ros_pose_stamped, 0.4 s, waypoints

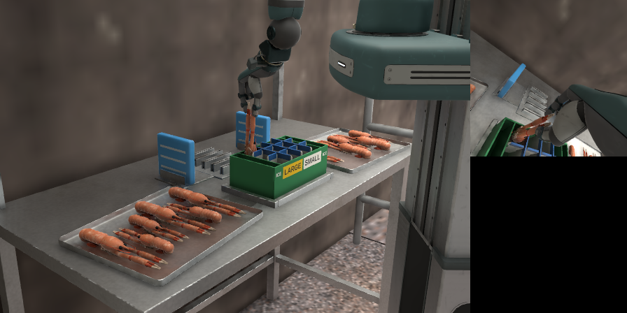R 288 -365 217, -2 -5 -100, 55 -84 3, 13, tips 16 27 124, 15 67 125, 6 45 63. Base. Camera 320 925 522, 1 -95 -32, -100 -1 0
pose: {position: {x: 0.2883, y: -0.3645, z: 0.2174}, orientation: {x: 0.958, y: 0.286, z: -0.015, w: 0.020}}
gripper: {position: 0.0134}
thumb: {thumb_x: 0.0160, thumb_y: 0.0274, thumb_z: 0.1243}
index: {index_x: 0.0155, index_y: 0.0670, index_z: 0.1251}
middle: {middle_x: 0.0064, middle_y: 0.0447, middle_z: 0.0630}
base: {forward: 0.0000, left: 0.0000, turn_left: 0.000}

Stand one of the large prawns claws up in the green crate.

pose: {position: {x: 0.2900, y: -0.3628, z: 0.2156}, orientation: {x: 0.957, y: 0.290, z: -0.017, w: 0.020}}
gripper: {position: 0.0001}
thumb: {thumb_x: 0.0169, thumb_y: 0.0382, thumb_z: 0.1219}
index: {index_x: 0.0171, index_y: 0.0561, index_z: 0.1224}
middle: {middle_x: 0.0064, middle_y: 0.0447, middle_z: 0.0629}
base: {forward: 0.0003, left: 0.0000, turn_left: 0.000}
